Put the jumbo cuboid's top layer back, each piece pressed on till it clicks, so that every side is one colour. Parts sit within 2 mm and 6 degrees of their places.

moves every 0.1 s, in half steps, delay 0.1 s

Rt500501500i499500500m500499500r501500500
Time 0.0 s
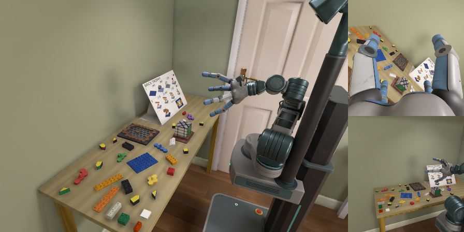C529 R547585457407529523525505597161t500407658i593500658m500593658r407500658e649602467

Rt500507500
Rt500528506i483500505m500483505r517500505
Rt500530506i483500505m500483505r517500505
Rt500530504i483500505m500483505r517500505
Rt500530499i483500503m500483503r517500503
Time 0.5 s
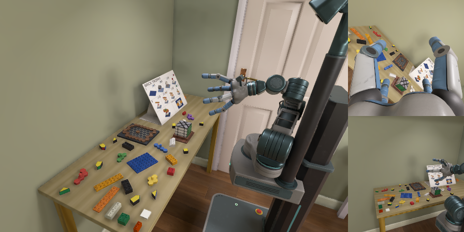C529 R547585457407529523525505597127t500433663i580500662m500580662r420500662e649602467

Rt500529497i483500502m500483502r517500502
Rt500524495i482500502m500482502r518500502
Rt500516496i483500501m500483501r517500501
Rt500508497i483500500m500483500r517500500
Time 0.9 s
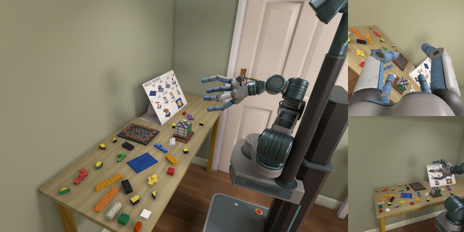C529 R547585457407529523525505597076t500466660i561500665m500561665r439500665e649602467

Ri483500499m500483499r514500499
Ri483500498m500486498r511500498
Ri483500497m500489498r508500498
Ri483500497m500492498r507500498
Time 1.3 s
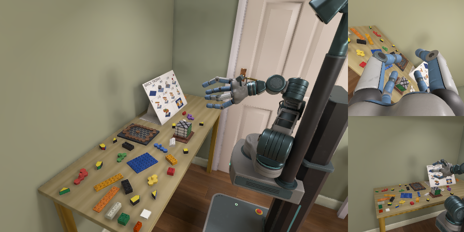C529 R547585457407529523525505597052t500472658i541500664m500542664r455500664e649602467

Ri483500496m500493498r507500498 B502500499
Ri484500495m500494498r506500498 B511500496
Ri484500494m500495498r506500498 B526500490
Ri484500494m500496498r505500498 B539499484
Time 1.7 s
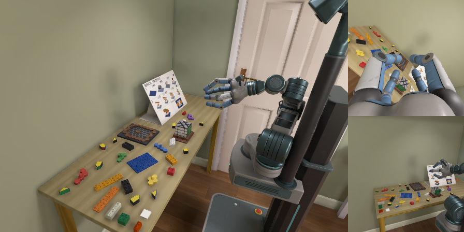C529 R544585458407529523526505596044t500472658i522500659m500534661r463500661e644602468

Ri485500493m500496498r505500498 B543499482
Ri485500492m500496497r504500497 B539499485
Ri486500492r503500498 B527500491
Ri486500491
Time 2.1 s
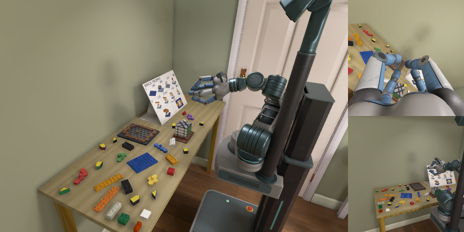C529 R527585470409529528531505595039t500472658i504500651m500530659r468500659e629602474

Ri487500490r501500499
Ri487500490
Ri488500489
Ri489500488
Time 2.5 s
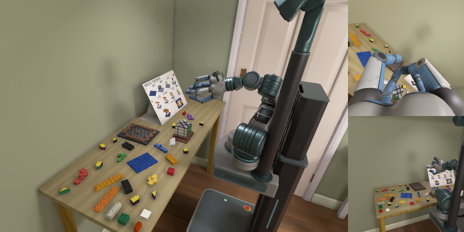C529 R527585470409529528531505595038t500472658i489500640m500529658r470500657e629602474

Ri492500490
Ri494500492
Ri496500493
Ri497500494
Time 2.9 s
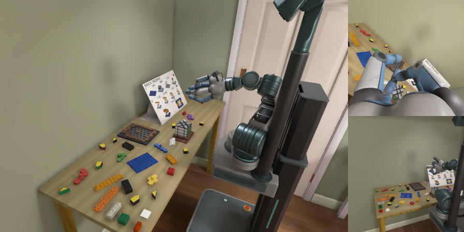C529 R527585470409529528531505595038t500472658i479500629m500529658r470500657e629602474

Ri498500494
Ri499500495
R500494500i499500495
R500482500i499500495e500482500
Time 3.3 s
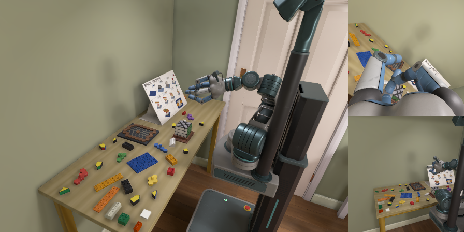C529 R527585470409529528531505595038t500472658i477500622m500529658r470500657e629602474

R500466500i499500494e500466500
R500452500i499500494e500454498
R500452500i499500494e500454498
R500454500i500500494e500456498
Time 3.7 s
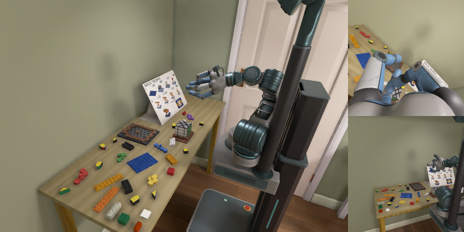C529 R527577470409529528531505595038t500472658i476500616m500529658r470500657e629593474

R500460502i500500494e500460500
R500460502i500500495e500460500
R500460500i500500494e500460502
R500468500i500500494e500466504
